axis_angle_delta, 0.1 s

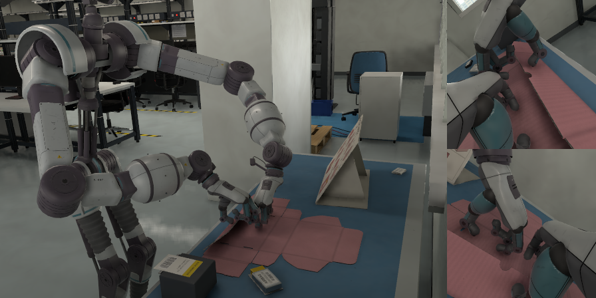R 612 -42 40, 12 0 -99, 99 2 12, 31, tips 25 22 136, 24 93 136, 8 54 93. L 660 55 4, 0 4 -100, -2 100 4, 30, tips 24 -23 134, 24 -93 135, 9 -54 93. Base. Camera 1150 -1190 714, -43 85 -30, 90 44 -6

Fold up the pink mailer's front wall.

right position: -0.8 -0.3 0.8; rotation: 0.03 -0.58 0.82 1.2; gripper: 2.6; thumb: 0.1 0.6 0.0; index: 0.0 0.0 0.0; middle: 0.0 0.0 0.0
left position: -0.4 0.5 -1.6; rotation: 0.95 0.10 -0.31 1.9; gripper: 3.2; thumb: 0.1 0.0 0.0; index: 0.0 -0.3 0.5; middle: 0.0 0.0 0.1
base: 0.0 0.0 0.0
